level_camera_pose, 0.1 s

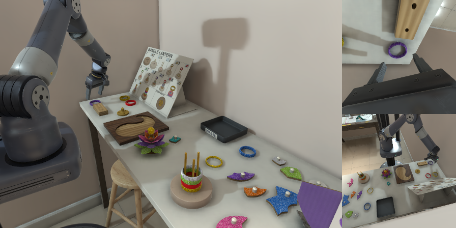R -414 433 1134, -35 91 20, -50 -1 -87, 76. Base. Camera 1286, 0 44 90, 100 0 0
R396608534465591520450499413076 B500500500

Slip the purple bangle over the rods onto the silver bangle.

R396610534
